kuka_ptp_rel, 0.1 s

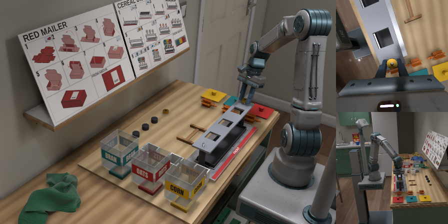R joints 57 15 14 118 9 54 -125, 368 -246 163, 5 20 -98, 97 -24 0, 29. Torso joints 481. Base. Camera -115 1111 967, 46 -71 -54, -82 -57 4

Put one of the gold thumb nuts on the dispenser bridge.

GRIP(40.6)
